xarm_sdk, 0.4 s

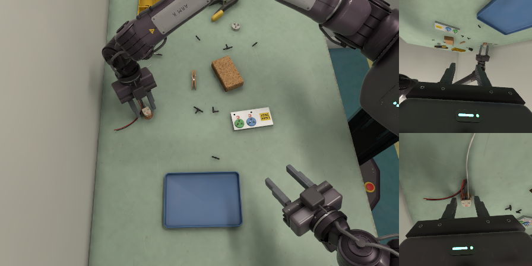R 481 -572 828, 9 33 -94, -96 27 0, 42. L 438 -142 997, -25 -87 -42, 96 -28 -1, 47. Base. Camera 695 -147 1674, -29 -27 -92, -68 74 0
right.set_servo_cartesian([480.9, -571.6, 827.9, 179.8, 20.0, -106.0])
right.set_gripper_position(324)
left.set_servo_cartesian([437.9, -141.9, 996.7, -179.1, 64.9, 74.8])
left.set_gripper_position(367)
base.move(0.0, 0.0, 0.0)

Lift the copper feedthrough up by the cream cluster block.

right.set_servo_cartesian([480.8, -570.9, 827.7, 179.6, 20.1, -105.6])
right.set_gripper_position(15)
left.set_servo_cartesian([437.9, -141.8, 996.8, -179.1, 64.9, 74.8])
